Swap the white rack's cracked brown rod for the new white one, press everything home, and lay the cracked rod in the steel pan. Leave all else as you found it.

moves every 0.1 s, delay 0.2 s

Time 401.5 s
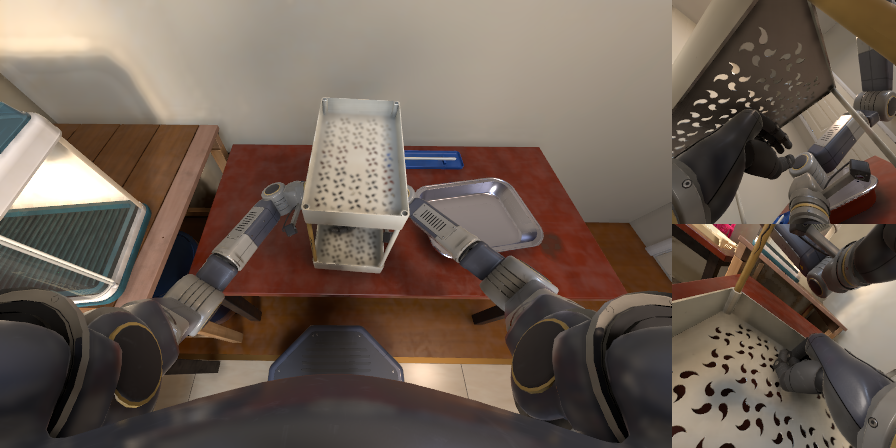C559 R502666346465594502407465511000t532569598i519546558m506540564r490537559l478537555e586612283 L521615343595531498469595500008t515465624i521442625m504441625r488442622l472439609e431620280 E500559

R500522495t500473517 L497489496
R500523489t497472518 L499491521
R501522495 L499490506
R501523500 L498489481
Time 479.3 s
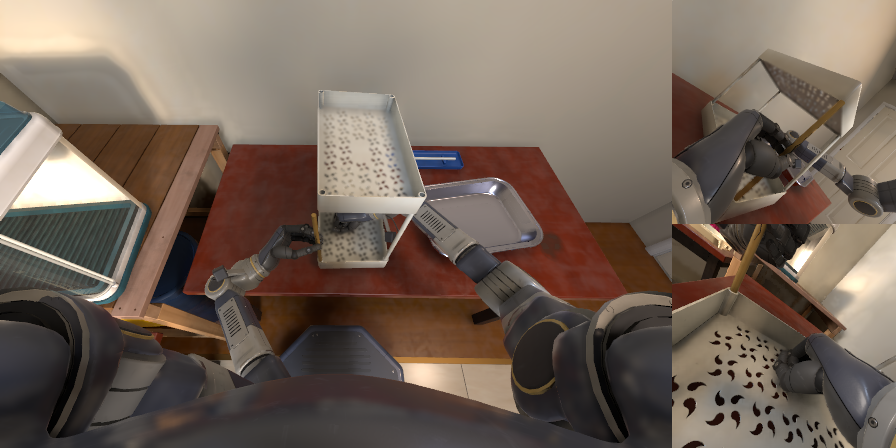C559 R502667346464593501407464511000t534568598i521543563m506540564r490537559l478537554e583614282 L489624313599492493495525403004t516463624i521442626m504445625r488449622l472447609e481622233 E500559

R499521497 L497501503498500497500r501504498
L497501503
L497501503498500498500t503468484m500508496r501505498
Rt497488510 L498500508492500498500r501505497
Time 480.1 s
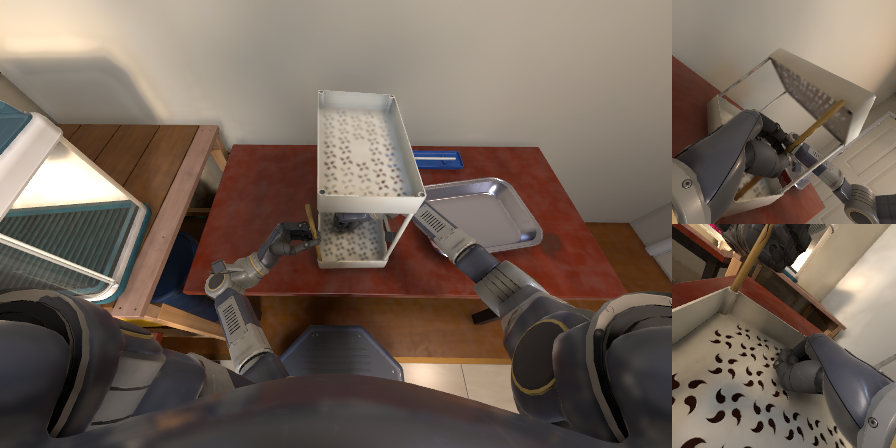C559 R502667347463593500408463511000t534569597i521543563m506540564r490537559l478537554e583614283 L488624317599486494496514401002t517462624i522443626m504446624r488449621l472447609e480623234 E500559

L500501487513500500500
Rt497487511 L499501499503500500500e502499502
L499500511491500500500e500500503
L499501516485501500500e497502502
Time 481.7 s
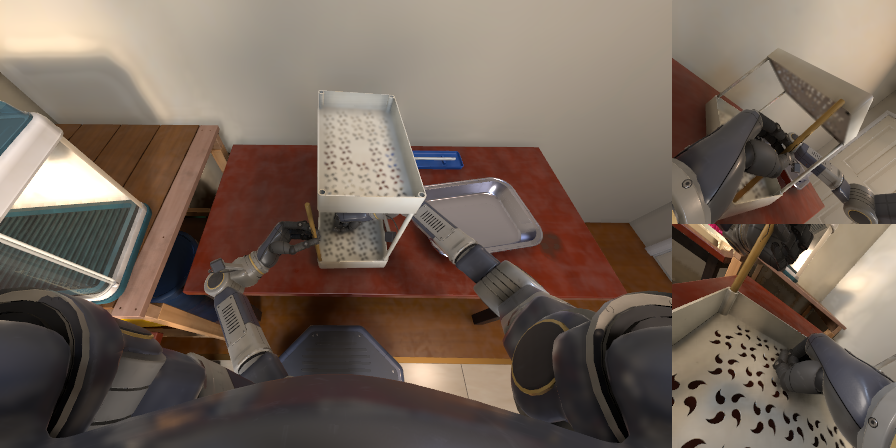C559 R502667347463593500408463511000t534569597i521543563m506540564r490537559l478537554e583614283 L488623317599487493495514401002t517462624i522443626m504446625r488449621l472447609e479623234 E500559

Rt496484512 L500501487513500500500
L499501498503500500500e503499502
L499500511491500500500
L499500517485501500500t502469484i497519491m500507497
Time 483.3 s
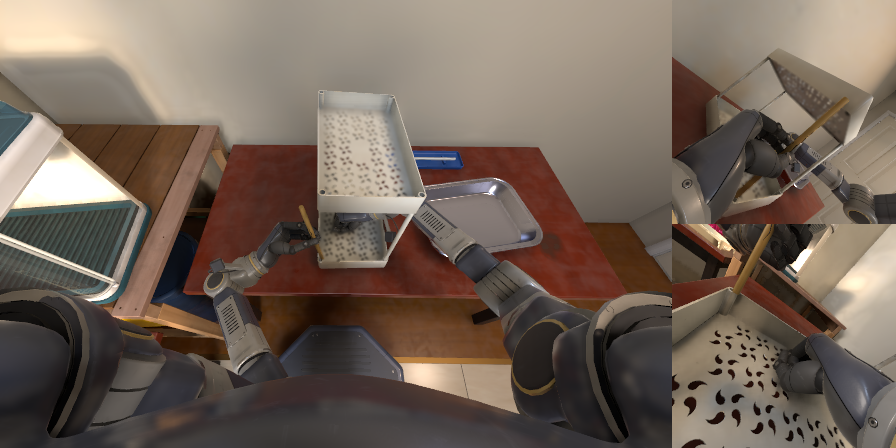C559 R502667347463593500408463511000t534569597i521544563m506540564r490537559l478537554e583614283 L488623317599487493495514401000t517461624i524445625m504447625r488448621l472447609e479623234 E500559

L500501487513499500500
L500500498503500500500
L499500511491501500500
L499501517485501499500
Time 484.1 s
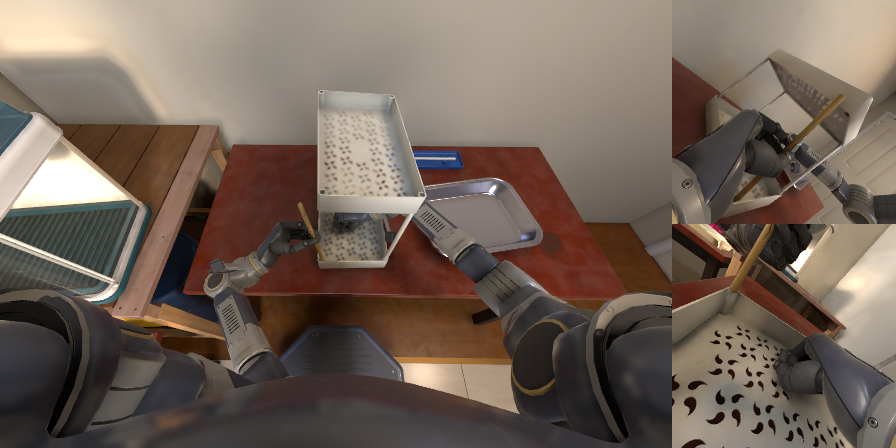C559 R502667347463593500408463511000t534569597i521544563m506540564r490537559l478537554e583614283 L488623317599486494495514401000t517460623i523444625m503447624r488449621l472447609e480623234 E500559

hold
hold
Lt499471485r501506497
hold
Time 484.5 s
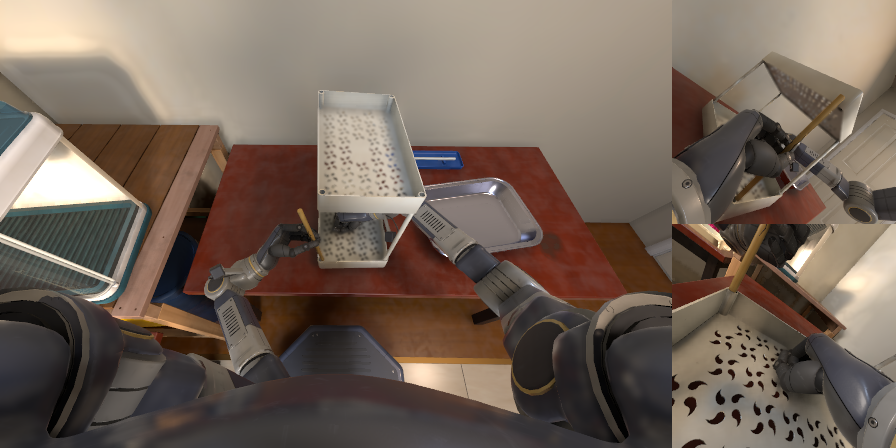C559 R502667347463593500408463511000t534569597i521544563m506540564r490537559l478537554e583614283 L488623314599487493496522403000t517460623i523444625m503447624r488449621l472447609e481622233 E500559

hold
hold
hold
hold
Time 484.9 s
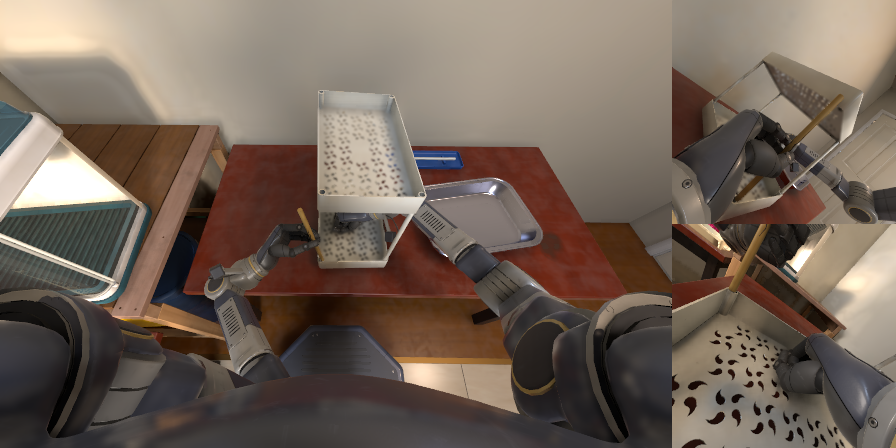C559 R502667347463593500408463511000t534569597i521544563m506540564r490537559l478537554e583614283 L488623314599487493496522403000t517460623i523444625m503447624r488449621l472447609e481622233 E500559

hold
R498511498 L499498502
R497501499e502499500 L498495502
R497491501t497485512e505496502 L494496501
R501480504t498489508e508494503 L491497499
R507466506e512490504 L489498498
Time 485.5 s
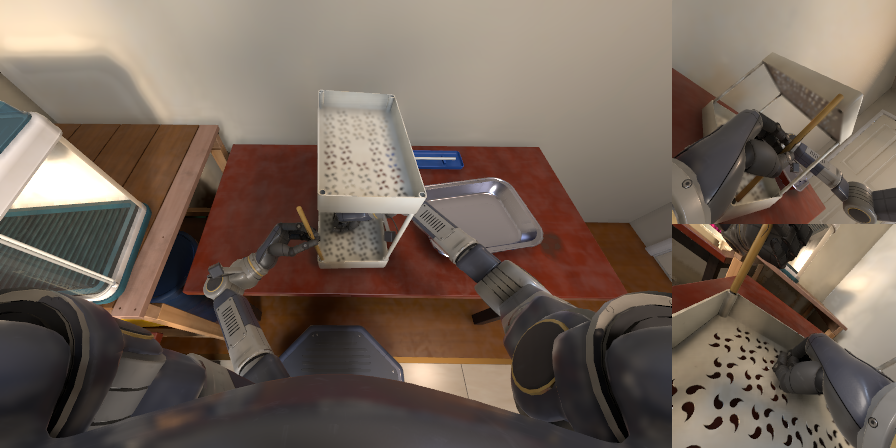C559 R501665346465594500407465510000t532562603i521543562m506540564r490537559l478537554e585613283 L487621314599487493496522403000t517460623i523444625m503447624r488449621l472447609e480622233 E500559

R515458507t503506497e515486505 L488499497
R528465507t503508495e517487500 L488500496t498472486i497518492m501507496
R540476505t503509495i500499501e518491494 L488499494499500501500
R547487503t501507495e518494489 L492497488497499502500
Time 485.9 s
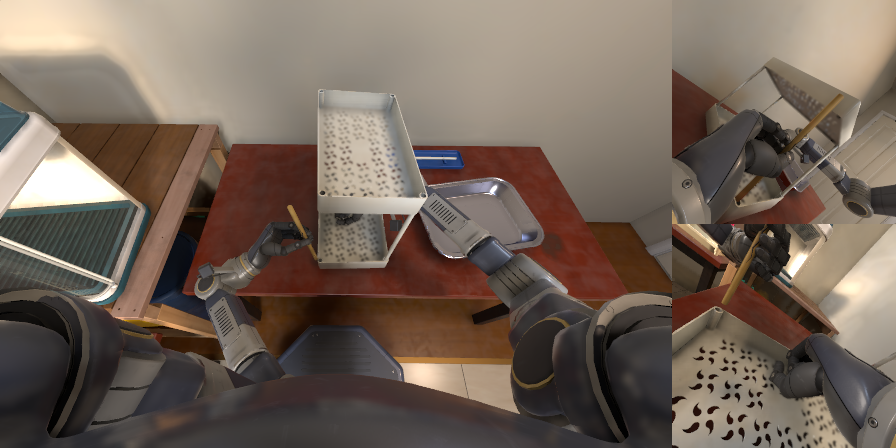C559 R506651349465594502407465510000t533557608i521543562m506540564r490537559l478537554e591608284 L482621313599487493496522403000t517460623i523444625m503447624r488449621l472447609e479623234 E500559

R550494501e516495488 L496495483495497503500t505480489i496510495m501506498r499499501
R552497500e515494488 L499495480494497503500e514490486
R541497499 L501496483495498503500t501509506i498496504m501502502r499495503e507492485
R519499499 L501498491i499497503
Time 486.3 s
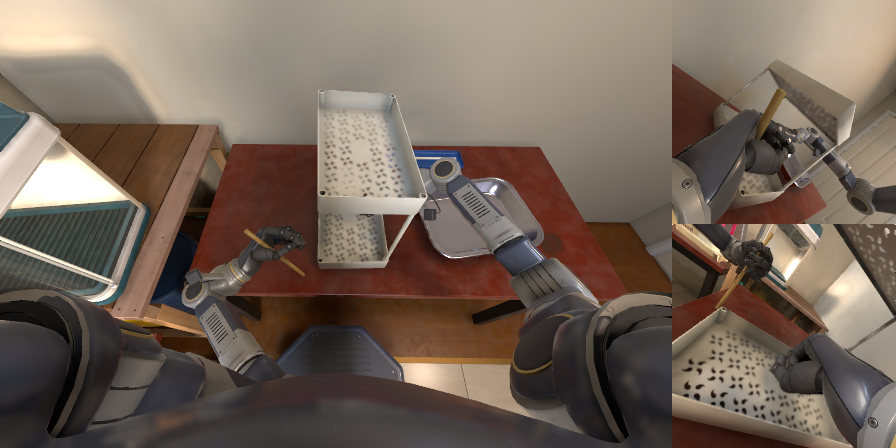C559 R527646350464593502407464510000t534564602i521542563m506540564r490537559l478537554e599606278 L479619308599490497499516401000t514448619i523452622m504447624r488453619l472447609e483620231 E500559

R503500500 Lt502508503i499497501m501500500
Lt503493497i498507497m500506497
Lt504491496i498508497
R500499499 Lt502500500i500502500m500504499
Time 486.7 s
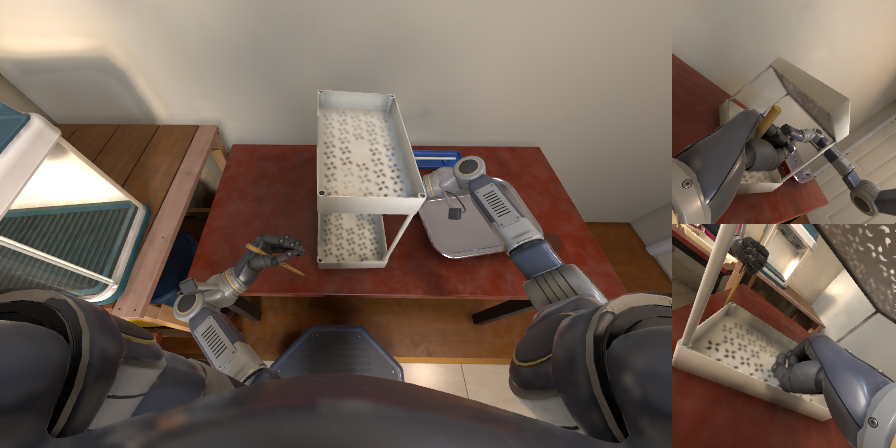C559 R535645350464593502407464510000t534565602i521542563m506540564r490537559l478537554e600605277 L480619305600492499500513401000t513450621i522449625m504447626r488449622l472447609e484619229 E500559

R507498499 L503502499t502505501i501499501m501502500
R517498499 L506505500
R529496498500501500500 L509507500t501504501i501499501m500501500
R539492495500502500500 L510508500
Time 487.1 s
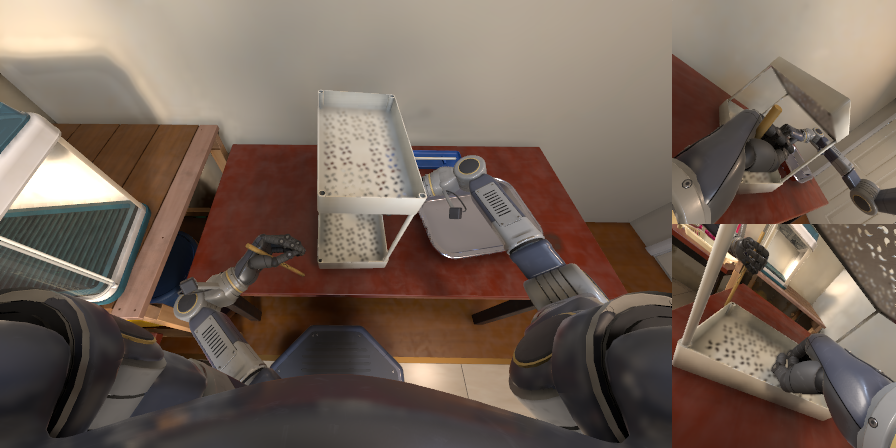C559 R537645350464593502407464510000t534565602i521542563m506540564r490537559l478537554e601605277 L481619305600492498499513401000t513451621i522450626m503448626r488449622l472447609e485619228 E500559

R543487492501503500500e516493483 L510508500
R542482489501505499500e518491480 L510507500t500504500i501497501
R540480487500505499500 L510507500
R537481486500505499500 L509508500i501497501
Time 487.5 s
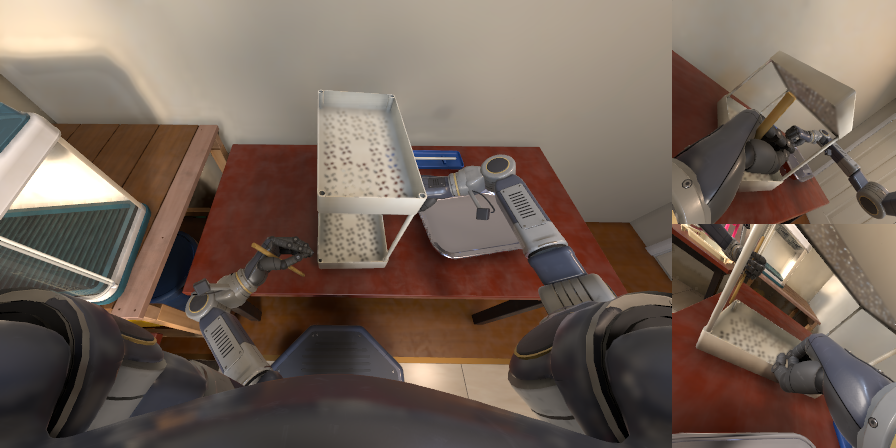C559 R554641348465593504408464513000t534565602i521542563m506540564r490537559l478537554e607602269 L485623305600492498499513401000t513452621i523451625m503449626r488449622l472447609e486617227 E500559

R530484489500504499500 L509508500
R522487492500503499500 L508507500e507496503
R512493495 L505505500e507497504
R504497498
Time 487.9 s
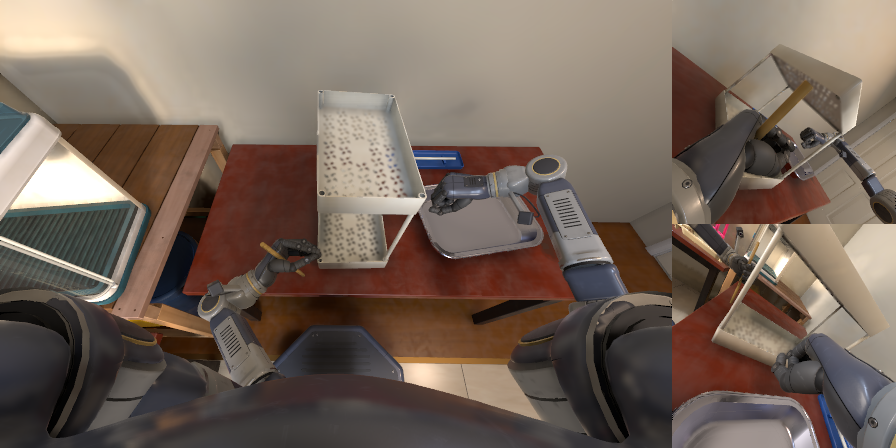C559 R569633343466594507408465520000t534565602i521542563m506540564r490537559l478537554e611601262 L489626306600492498499513401000t513454621i524448626m503450626r488449622l472447609e488616227 E500559

R500499499 L500500500
hold
hold
Li500501500
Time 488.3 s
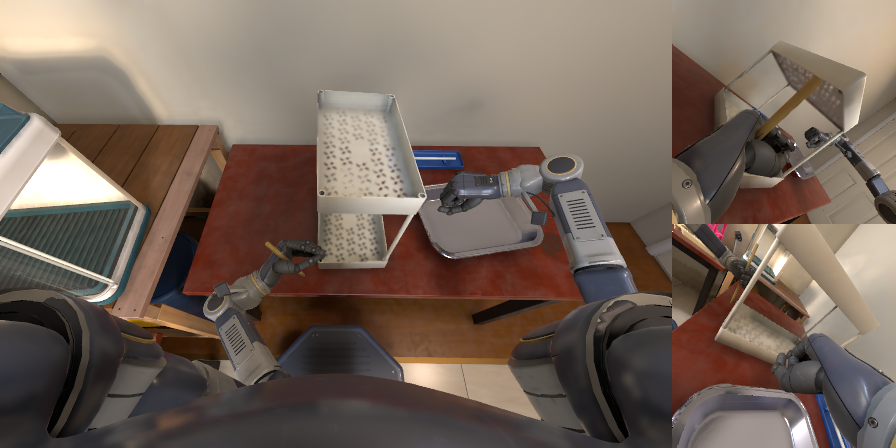C559 R572632342466594507408466520000t534565602i521542563m506540564r490537559l478537554e611600262 L491627306600492498499513401000t513454621i524448626m503449626r488449622l472447609e489616227 E500559

hold
Lt499502501
L498499497
R498499499
Li499501500
hold
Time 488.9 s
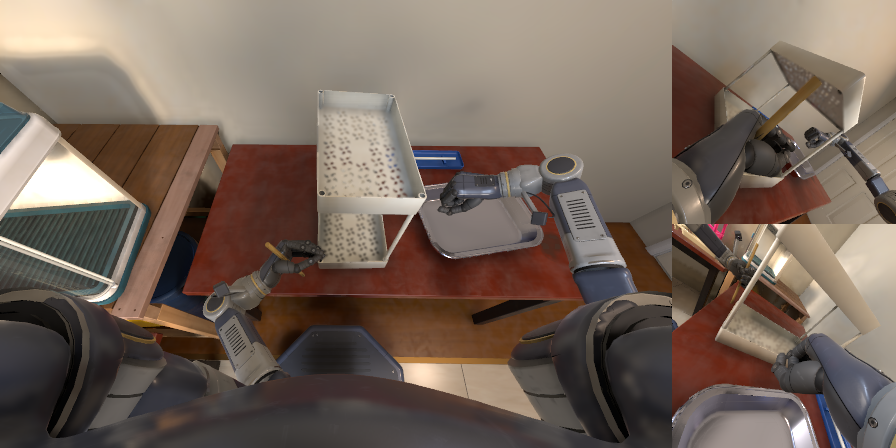C559 R571632342466594507408466520000t534565602i521542563m506540564r490537559l478537554e611600262 L490627306600492498499513401000t513454621i524448626m503449626r488449622l472447609e489616227 E500559

hold
Lt499501501i500492502m500501498r501505496l503502498
Lt500500501m501511493r502513493l507510495
Li500494501m501512492r502512493l506510495
Lt500500501i500499500m503512492r502512492l505510494
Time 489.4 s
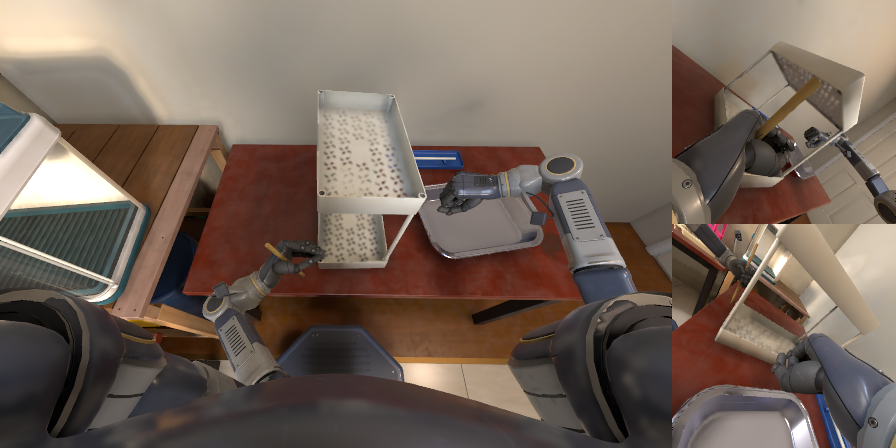C559 R571632342466594507408466520000t534565602i521542563m506540564r490537559l478537554e611600262 L490627306600492498499513401000t514454621i523443628m502451624r489455618l476451607e489616227 E500559

Lt499499500i500503499m502512491r502511491l504510493
Lt497498500i499506498m497511491r501511491l504509493
Li499506498m500511491r501509490l504508493
Lt498497500i499505498m500510490r501506492l503505494
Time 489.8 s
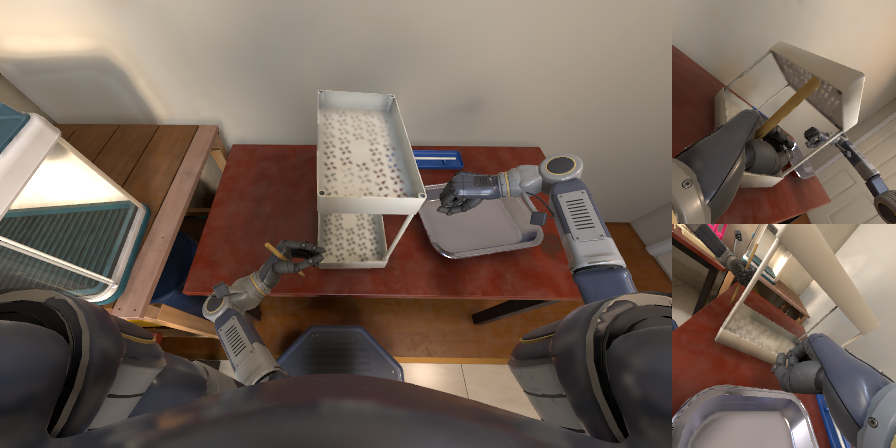C559 R571632342466594507408466520000t534565602i521542563m506540564r490537559l478537554e611600262 L490627306600492498499513401000t517456623i523444627m505461617r491470607l480465599e489616227 E500559

Lt499497500i499506498m501509491r501504494l503503495
Li499506497m500507492r500502495l503502496
Lt499496499m500505493r500501495l503501496
Lm500505493l503501496
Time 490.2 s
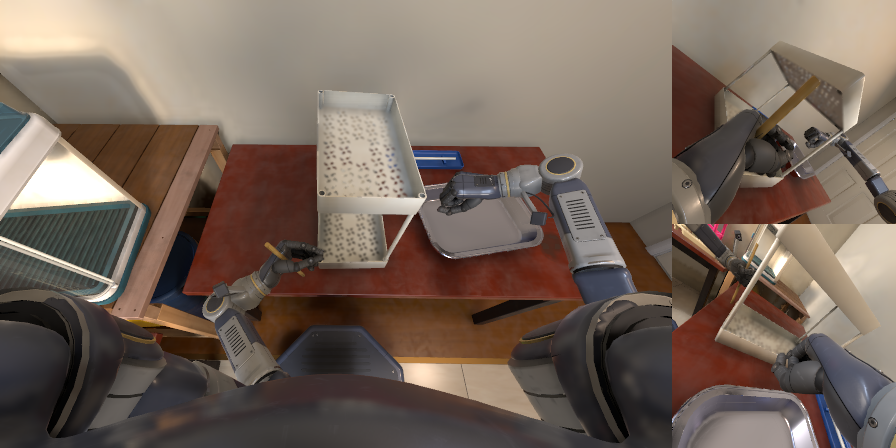C559 R571632342466594507408466520000t534565602i521542563m506540564r490537559l478537554e611600262 L490627306600492498499513401000t516457624i522447626m505468611r492477598l481470593e489616227 E500559

Li499504498m500503497l503500498
Lt512492498i500495501m500499500l503501498
Lt533480490i503458501m500475516r498490511l500496504
Lt544467476i505430488m499425520r493448531l491473517
Lt534458463i504424471m499397501r489402518l481439516
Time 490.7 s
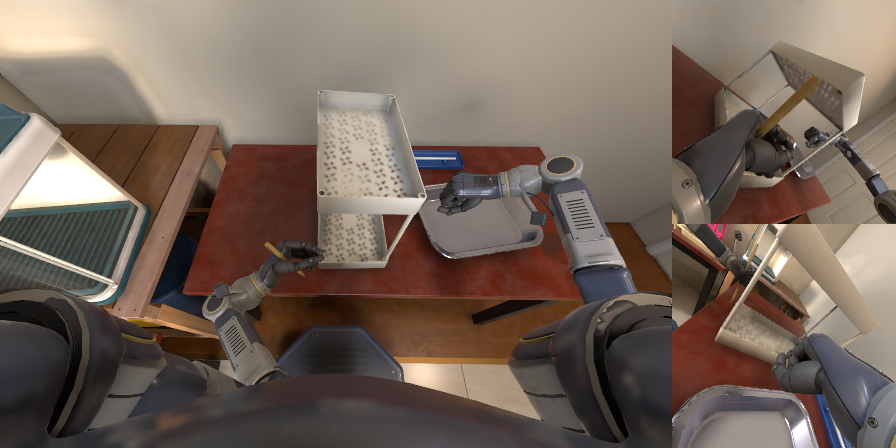C559 R571632342466594507408466520000t534565602i521542563m506540564r490537559l478537554e611600262 L490627306600492498499513401000t522454624i523442626m505467610r492477595l481471590e489616227 E500559

Lt508456458i501452473m499413480r493396490l479420495
Lt493466468i500478482m500454476r497435478l487437480
Lt492483484i499497498m500484487r501479486l496474486
Lt493495498i499519513m500501501r500494495l500492493
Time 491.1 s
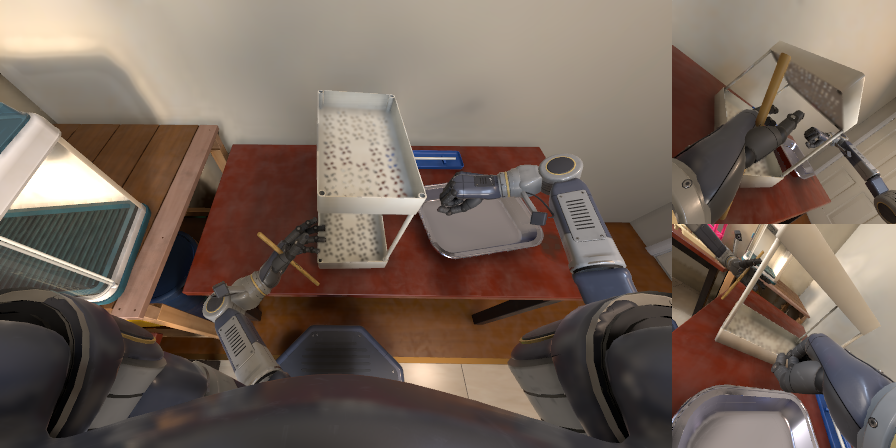C559 R571632342466594507408466520000t534565602i521542563m506540564r490537559l478537554e611600262 L490627306600492498499513401031t567407582i527361602m504360615r482372612l461399602e489616227 E500559

Lt491504509i496570517m500549519r501523513l501506505
Lt482515520i494594482m501597498r505576510l506539513
Lt472526523i495572449m501595457r507599472l515574494
Lt472524517i497529449m500555442r506570443l516569460
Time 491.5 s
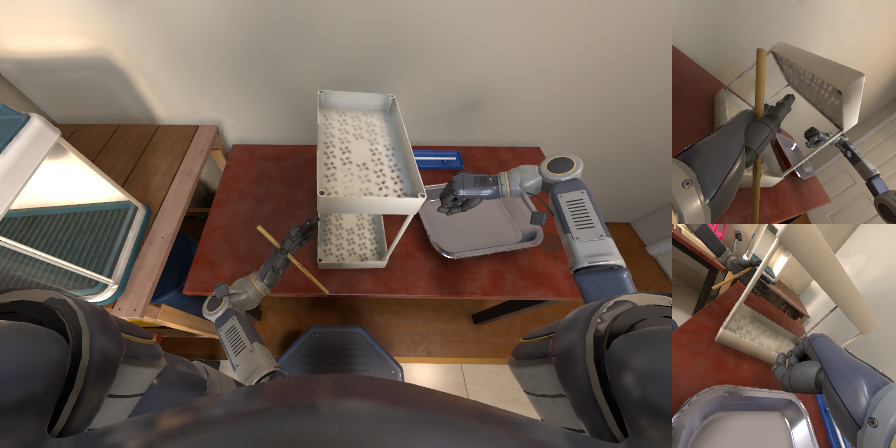C559 R571632342466594507408466520000t534565602i521542563m506540564r490537559l478537554e611600262 L490627306600492498499513401000t565407582i524407620m504383625r483375614l461387594e489616227 E500559

Lt483515508i500503475m500514462r502524446l519534453
Ll506505469
Lt498503500i500500498m500500493l499500490
Lm500499495
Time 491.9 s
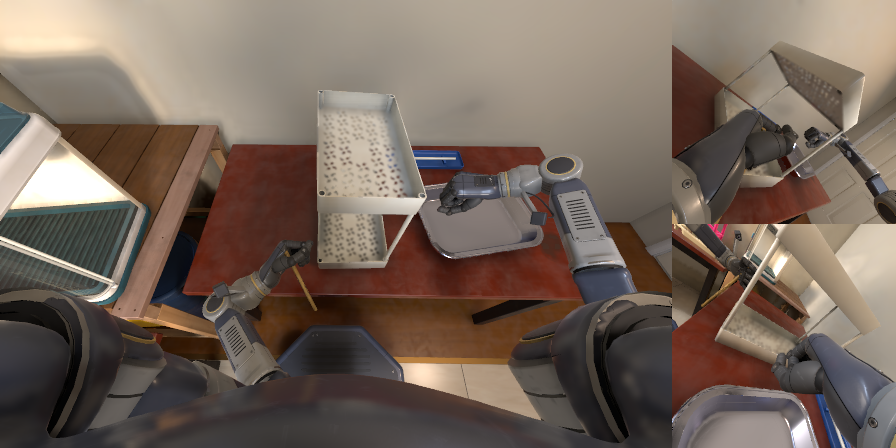C559 R571632342466594507408466520000t534565602i521542563m506540564r490537559l478537554e611600262 L490627306600492498499513401000t536432602i521458565m505461570r490462562l478463561e489616227 E500559

Ll500500499
hold
hold
hold
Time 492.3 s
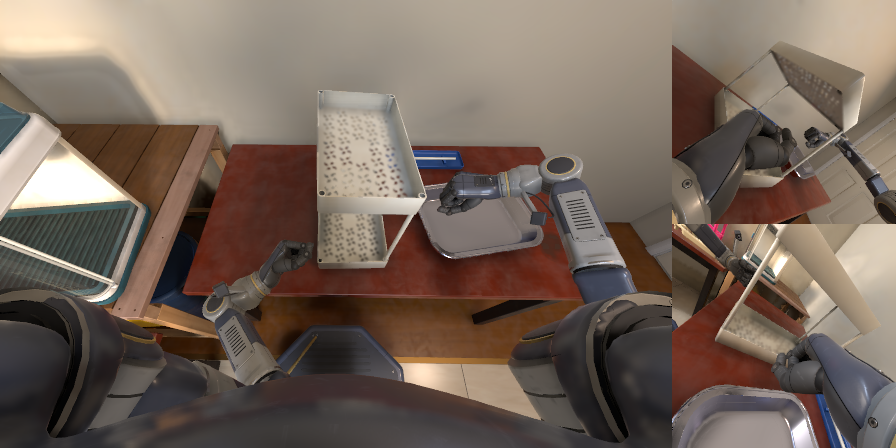C559 R571632342466594507408466520000t534565602i521542563m506540564r490537559l478537554e611600262 L490627306600492498499513401000t535434602i520458563m505460564r490462559l478463555e489616227 E500559

hold
R500493499 L495500495504501501500
R500487499 L490501491508503501500e487508499
R499484500 L486503487512505502500e479512498
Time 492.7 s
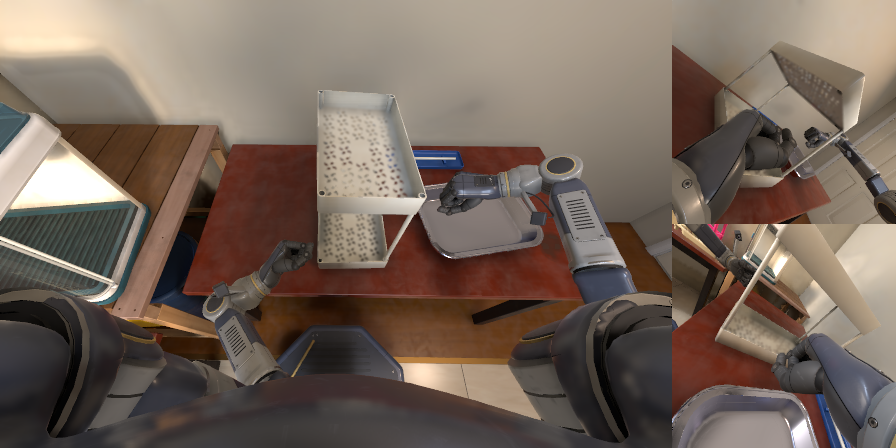C559 R571632342466594507408466520000t534565602i521542563m506540564r490537559l478537554e611600262 L490627305600492498499514401000t535435602i520458563m505460564r490462559l478463555e488616227 E500559

R499484500 L485504484515506503500e478513501
R499484499 L485504482516507503500e478512501
R499485499 L488504482515509504500e476511499
R499485499 L491504482515509506500e477509498
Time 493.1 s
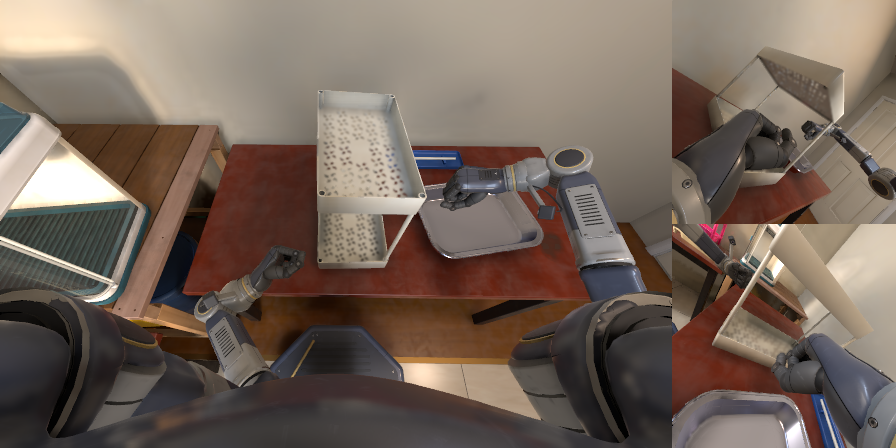C559 R571625343466594507408466520000t534565602i521542563m506540564r490537559l478537554e613598262 L485628299599497490491532406000t535435602i520458563m505460564r490462559l478463555e479621227 E500559

R499487499 L493504482515509507500e479507498
R499492499 L496504481514510507500e480505495
L500504481513510508500e478504490
L503504482512510509500e478503488
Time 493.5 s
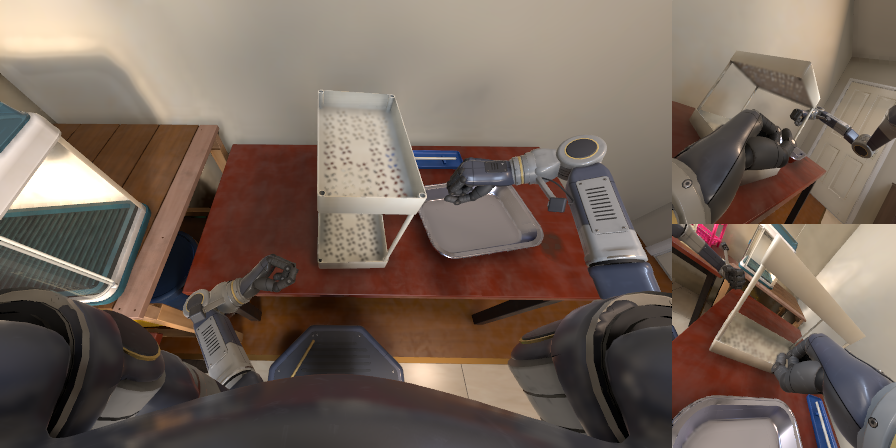C559 R571620342467594507408466520000t534565602i521542563m506540564r490537559l478537554e614596263 L481631291597510477475550417000t535435602i520458563m505460564r490462559l478463555e470624225 E500559

R500499499 L506504482511511510500e480501488
L508504482510511511500e485499489
L510504482510510511500e490498490
L512504483510510511500e491497489
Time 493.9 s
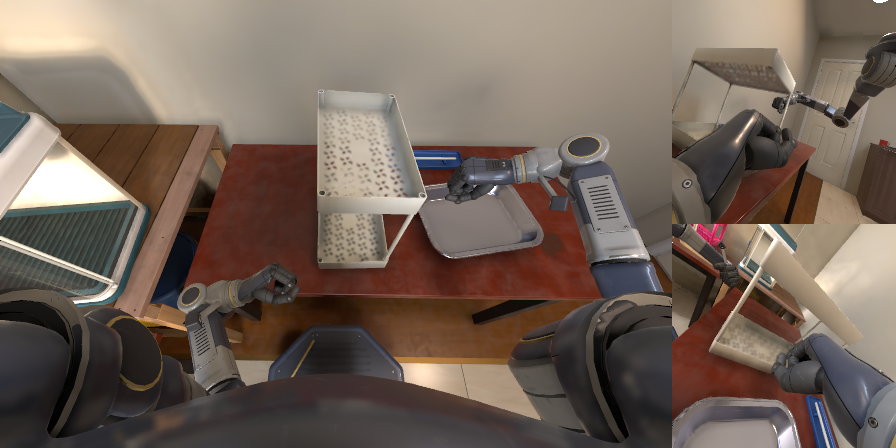C559 R571619342466594507408466520000t534565602i521542563m506540564r490537559l478537554e614596263 L483633283589529466455559433000t535435602i520458563m505460564r490462559l478463555e462625220 E500559

L513505483510510512500e489497488
L511507483510510512500e487497488
L509510483509510511500e485497488
L507514483510510511500e484497490
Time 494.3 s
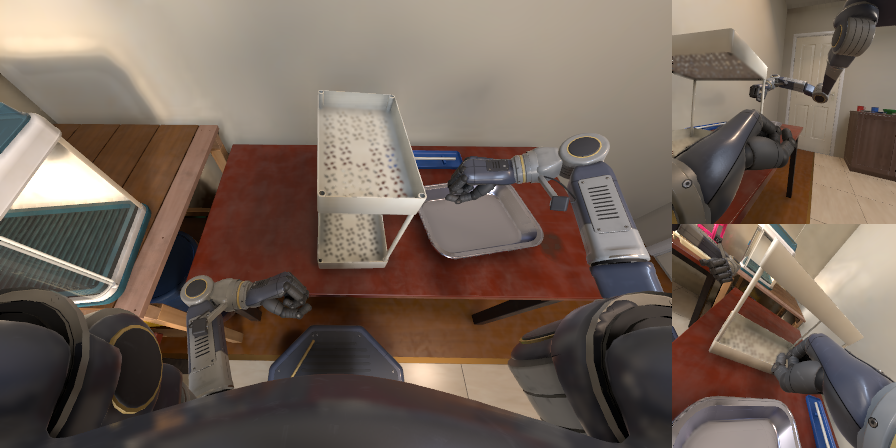C559 R571619342466594507408466520000t534565602i521542563m506540564r490537559l478537554e614596263 L488636275577550459436558450000t535435602i520458563m505460564r490462559l478463555e457623215 E500559

L504517484511510511500e483496490
L502521484510510510500e479496491
L499526484510511510500e476496493
L496531485511511510500e477497494
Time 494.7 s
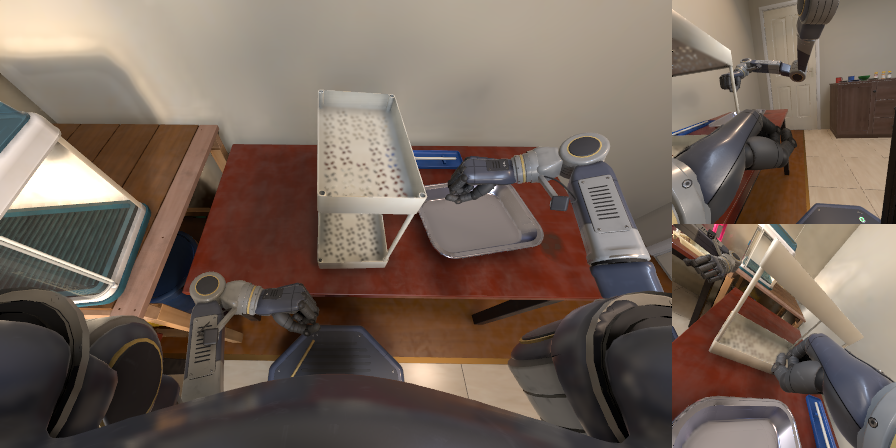C559 R571619342466594507408466520000t534565602i521542563m506540564r490537559l478537554e614596263 L490644268560567457420552469000t535435602i520458563m505460564r490462559l478463555e450622210 E500559

L494534486512511509500e484497495
L490539487512511508500e489497497
L488543487512511508500
L485545487511511508500
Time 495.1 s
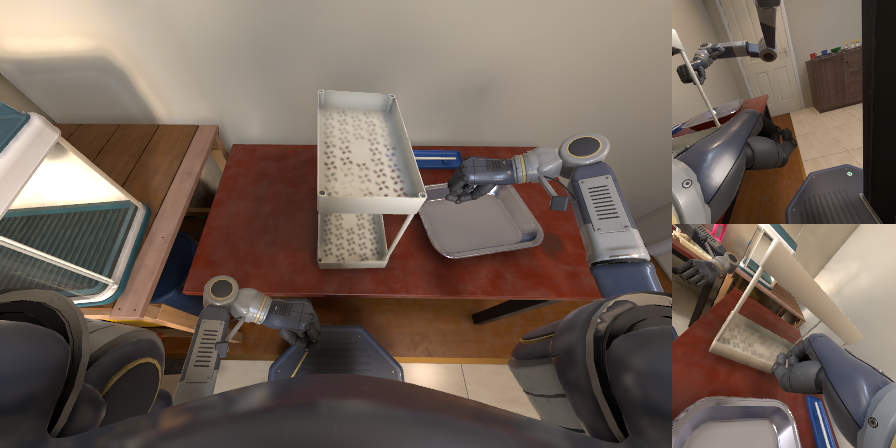C559 R571619342466594507408466520000t534565602i521542563m506540564r490537559l478537554e614596263 L487659262543582461410543492000t535435602i520458563m505460564r490462559l478463555e442620208 E500559

L484546488511511508500
L483547489511510507500
L483547489511510507500
L483547489511511507500
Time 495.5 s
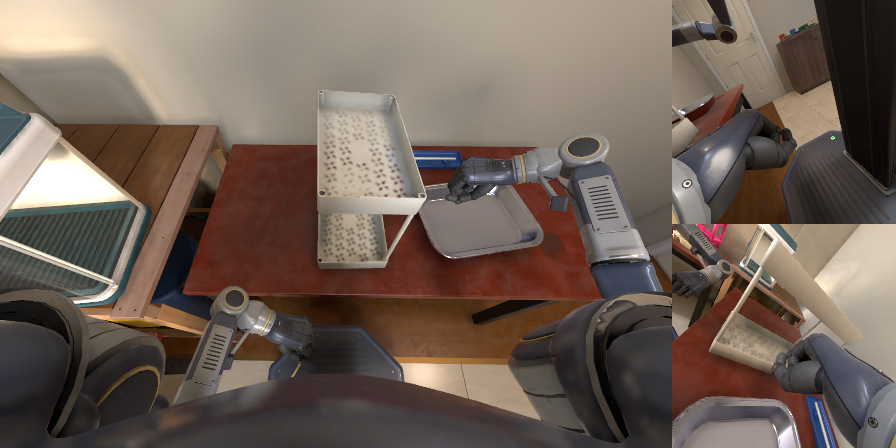C559 R571620342466594507408466520000t534565602i521542563m506540564r490537559l478537554e614596263 L480679257527591470406532513000t535435602i520458563m505460564r490462559l478463555e439620208 E500559

L483547489512511507500
L483547490512511507500
L483547489511510507500
L483546489511510506500
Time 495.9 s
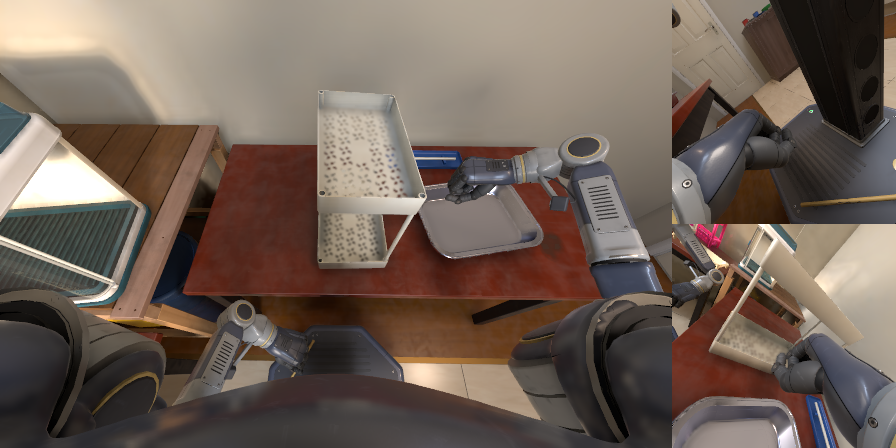C559 R571620342466594507408466520000t534565602i521542563m506540564r490537559l478537554e614596263 L473701253513597482407519533000t535435602i520458563m505460564r490462559l478463555e436620209 E500559

L484543489510510506500
L487534492508508505500
L491524494506505504500
L495512497504502502500
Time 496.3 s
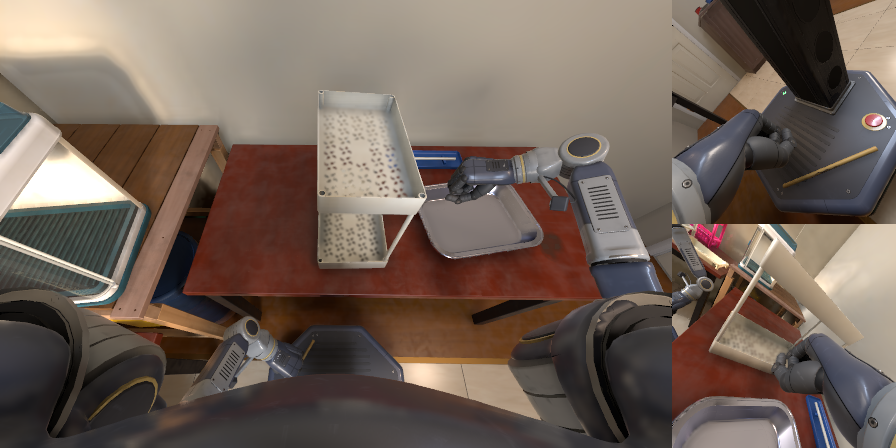C559 R572620343466594507408466520000t534565602i521542563m506540564r490537559l478537554e614596263 L465721249503600495413504548000t535435602i520458563m505460564r490462559l478463555e435621212 E500559

hold
L500500499500500500500
hold
hold
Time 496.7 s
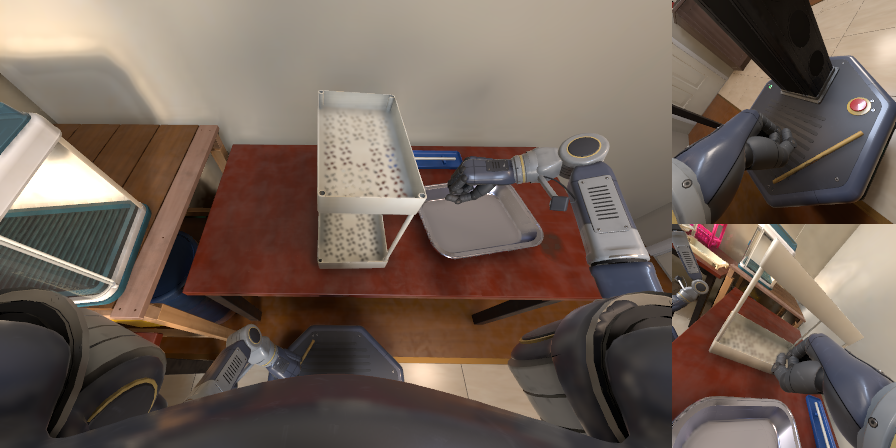C559 R571620343466594507408466520000t534565602i521542563m506540564r490537559l478537554e614596263 L463725248500600500414500551000t535435602i520458563m505460564r490462559l478463555e435621212 E500559

hold
hold
hold
L500500500
L501500500
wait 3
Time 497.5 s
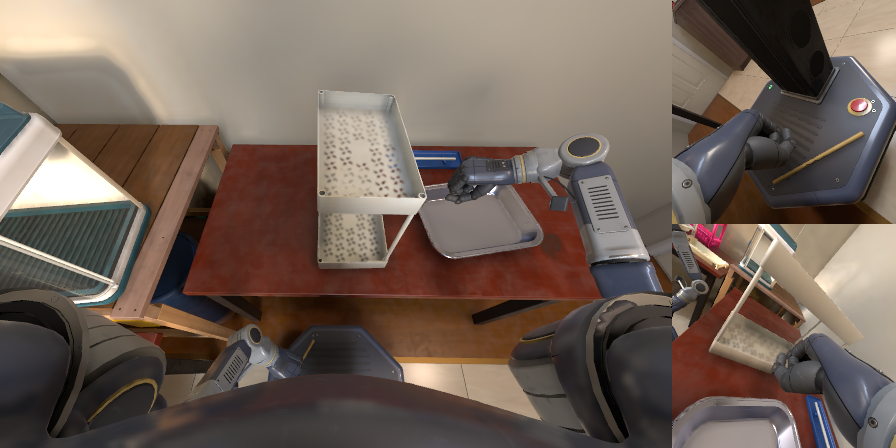C559 R571620343466594507408466520000t534565602i521542563m506540564r490537559l478537554e614596263 L464725248500600500414500551000t535435602i520458563m505460564r490462559l478463555e435621212 E500559

Lt499502502i500502504
Lt499512511i500508523m501499501
Lt496539523i500489552m501498505r500500502l501499501
Lt486557521i498451558m501498507r500499505l501499502
Lt487558510i496431537l501499502
Lt488538500m500498505l501500502
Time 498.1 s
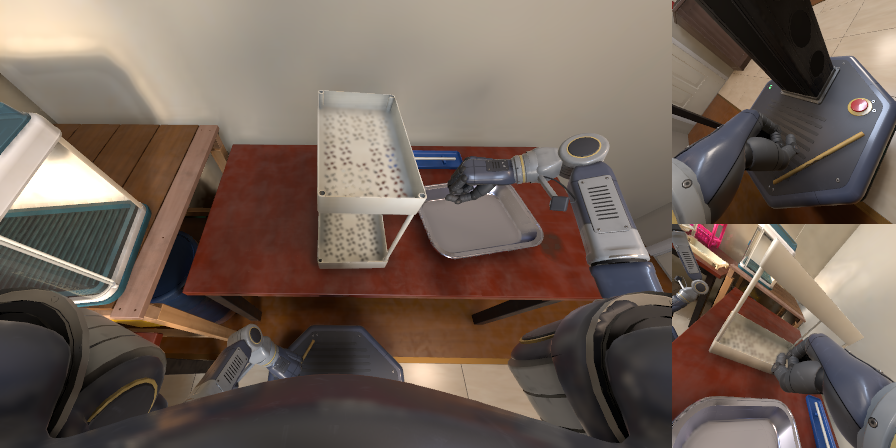C559 R571620343466594507408466520000t534565602i521542563m506540564r490537559l478537554e614596263 L464725248500600500414500551000t534459620i520461603m506459567r490462560l478462555e435621212 E500559

Lt491521496i497477496m500498504
Lt493510497i499493497r500499501l500500501
Li499497499r500499501l500499501
Lr500499501
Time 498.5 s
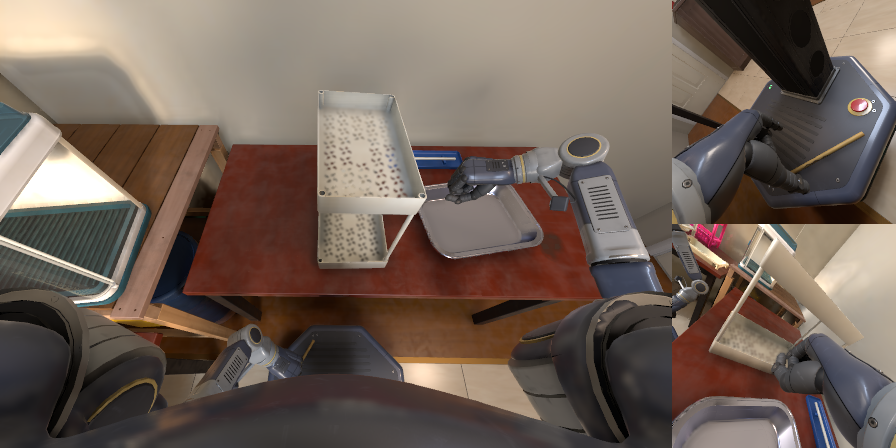C559 R571620343466594507408466520000t534565602i521542563m506540564r490537559l478537554e614596263 L464725248500600500414500551066t518508624i516397625m506457574r490461564l479462558e435621212 E500559

Lr500499501l501499501
Lr500499501
Lt500487502i500507502l500500501
L499501500t500484500i500511501r500500501
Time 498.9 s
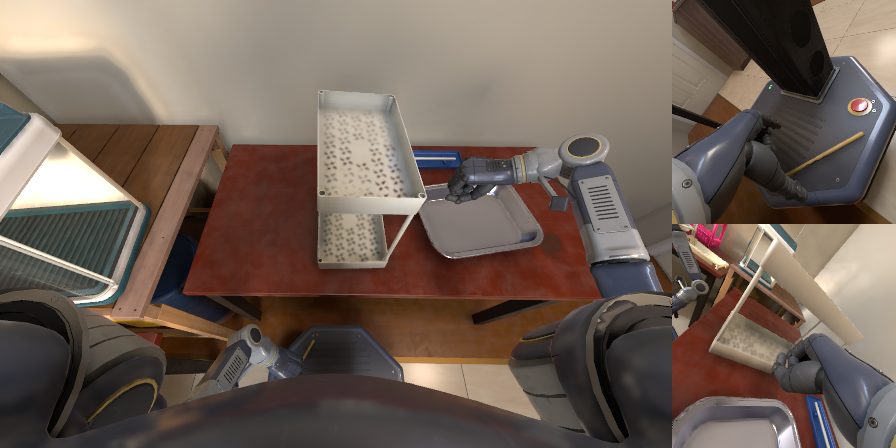C559 R571620343466594507408466520000t534565602i521542563m506540564r490537559l478537554e614596263 L464725248500600500414500551072t515512623i515395624m506456575r490460565l479461559e435621212 E500559

L499502500t500485497i500512501
L500502500t500490492i500512495
L500502499t500488484i500512487
L500502499t501489486i501512483
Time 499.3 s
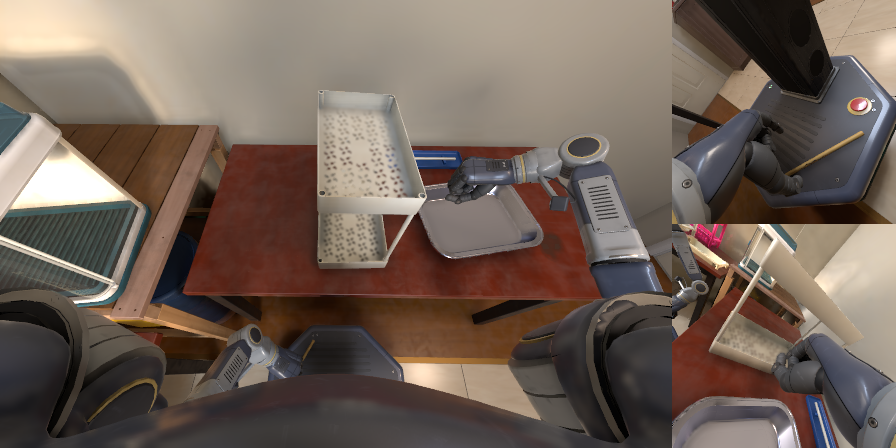C559 R571620343466594507408466520000t534565602i521542563m506540564r490537559l478537554e614596263 L464726248500600500414500551046t516494621i515410625m506456575r490460566l478461560e435622212 E500559

L500502500t501488490i501510487
L500502500500501500500t501489496i501510494
L500502500t501489499i501510499
L500502499t500498500i500501500
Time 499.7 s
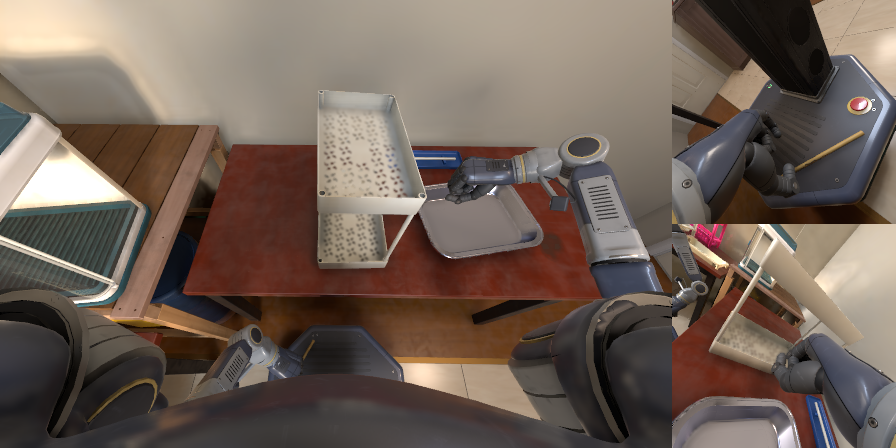C559 R571620343466594507408466520000t534565602i521542563m506540564r490537559l478537554e614596263 L464727248500600500414500552023t517479607i516425607m506456575r490460566l478461560e436622213 E500559

L500502499t499501499i500501499m500500498r500500498l501499498
L500502500t500501500i501505500m500501500r500499500l501500500
L500502500t500499500i500505500r500500501
L500502500t500497501i500504501m500500501r500500501l500500501
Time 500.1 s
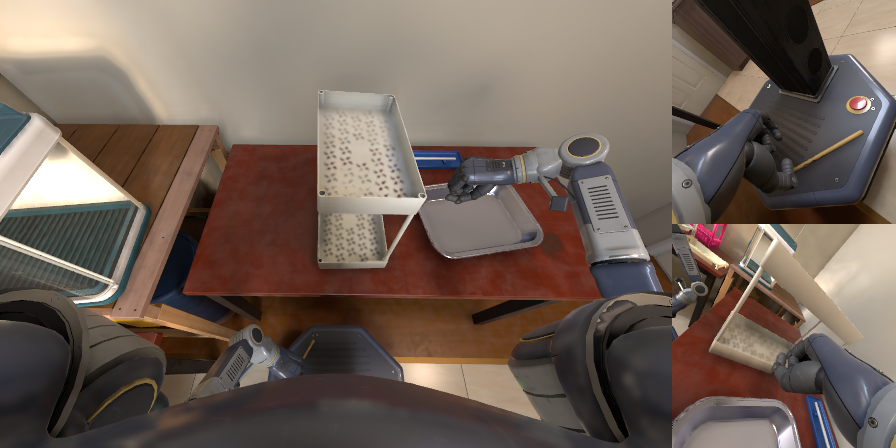C559 R571620343466594507408466520000t534565602i521542563m506540564r490537559l478537554e614596263 L464728248500600500415500552017t517476606i517430607m506456573r490460565l479461559e436622214 E500559

L500502499t500499500i500501500
L499502499t500498499i500503499m500499499r500500499l500500499
L499502499t500499500i500501500m500499500r500500499l501500500
Lt500499499i500503499m500500499l500500499
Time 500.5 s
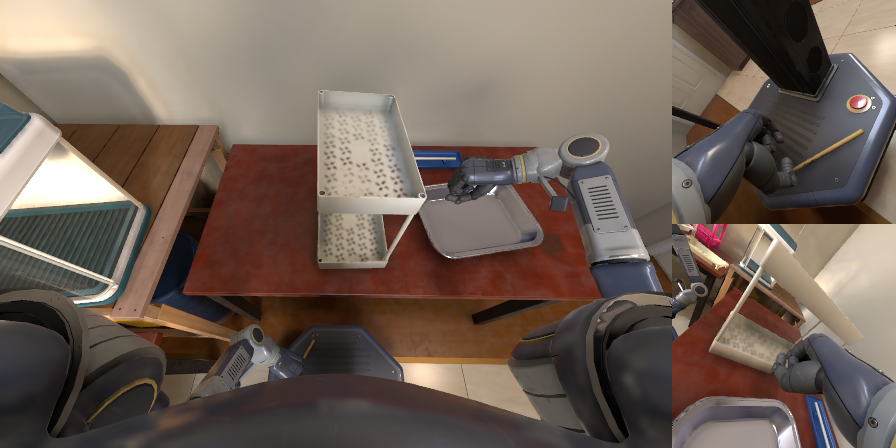C559 R571620343466594507408466520000t534565602i521542563m506540564r490537559l478537554e614596263 L464729248500600500415500552013t517473606i517434607m506456574r490460566l479461559e436623214 E500559

L500500500t501499500i500500501m500500501r500500501l500500501
Lt500499500i500502500m500501500r500500501l499500500
Lt500499501i500499501m500500501l500500501
R499501499 L500502500i500499500
R499507499e502506500 L500508500i500499500l501500500e500508500
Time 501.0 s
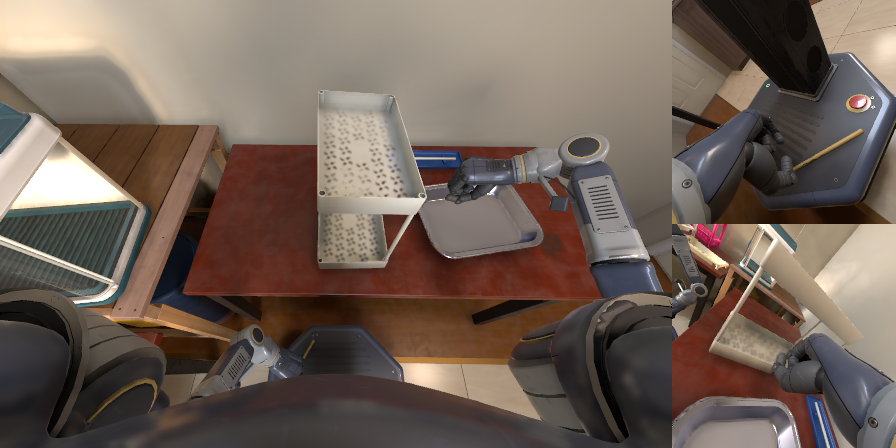C559 R571620343466594507408466520000t534565602i521542563m506540564r490537559l478537554e614596263 L464729248500600500415500552010t517472606i518436608m506457574r490460566l478461560e436623215 E500559

R499516499e502514500 L500516500e500517499
R500522500e500521500 L500522499e500522500
R500524500e499523500 L499525499e501522502
R499523499e499522500 L499524500e501522502
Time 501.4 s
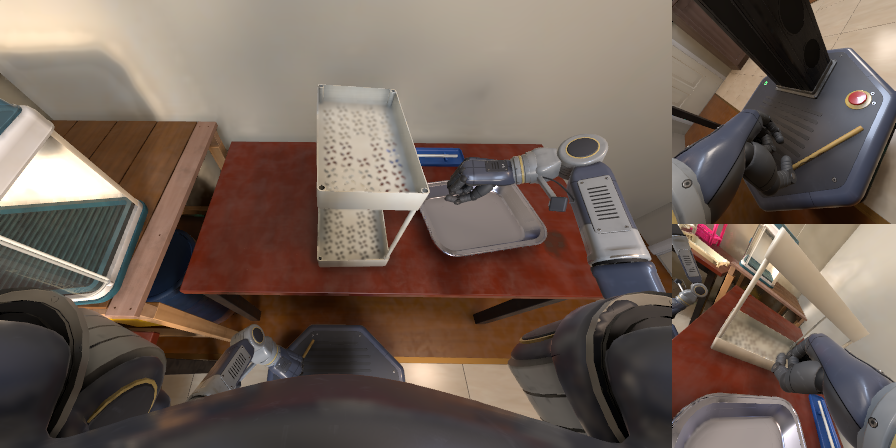C559 R571620343466594507408466520000t534565602i521542563m506540564r490537559l478537554e615595263 L464730248500600500415500552010t517471607i518435608m506456574r490460566l479461560e436623215 E500559

R499518499e500520500 L500519500e500520499
R499511499e502516501 L500512500e498516496
hold
hold
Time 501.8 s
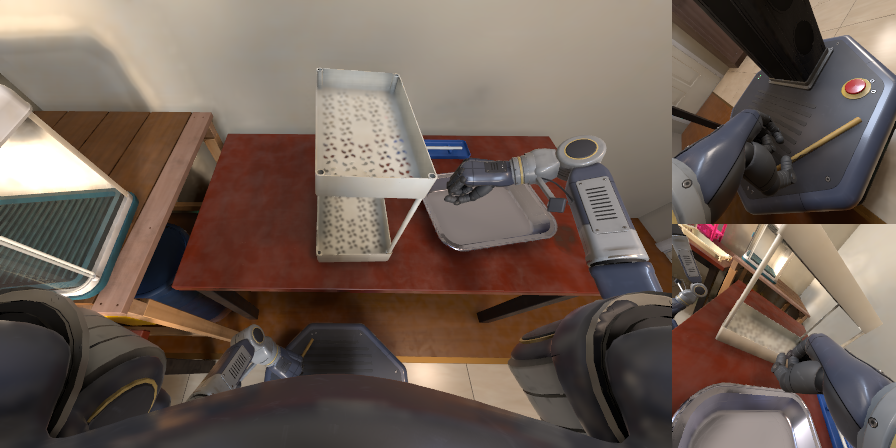C559 R571620343466594507408466520000t534565602i521542563m506540564r490537559l478537554e615595263 L464729248500600500415500552010t517471607i518435608m506456574r490460566l479461560e436623215 E500559

hold
hold
hold
L500507500
L499514500
